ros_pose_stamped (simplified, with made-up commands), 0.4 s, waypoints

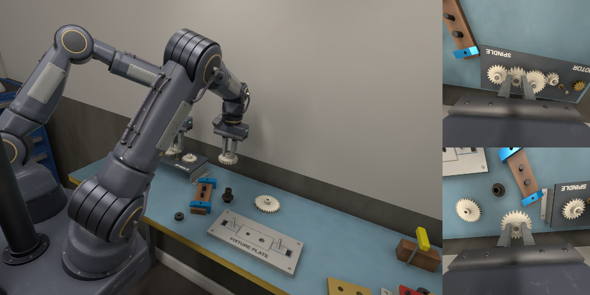R 527 -239 140, 0 0 -100, 0 100 0, 21. L 499 -28 122, 0 0 -100, -9 100 0, 21. Base. Camera -176 -568 561, 79 41 -46, 49 -87 7
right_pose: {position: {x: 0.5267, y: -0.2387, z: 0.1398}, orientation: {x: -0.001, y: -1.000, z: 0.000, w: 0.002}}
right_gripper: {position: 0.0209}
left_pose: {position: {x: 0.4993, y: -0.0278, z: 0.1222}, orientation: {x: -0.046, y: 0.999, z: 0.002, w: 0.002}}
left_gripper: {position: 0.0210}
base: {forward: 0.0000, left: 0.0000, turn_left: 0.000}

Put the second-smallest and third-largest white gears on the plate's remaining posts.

right_pose: {position: {x: 0.5267, y: -0.2389, z: 0.1400}, orientation: {x: -0.001, y: -1.000, z: 0.001, w: 0.001}}
right_gripper: {position: 0.0147}
left_pose: {position: {x: 0.4998, y: -0.0277, z: 0.1144}, orientation: {x: -0.046, y: 0.999, z: 0.002, w: 0.002}}
left_gripper: {position: 0.0146}
base: {forward: 0.0000, left: 0.0001, turn_left: 0.000}
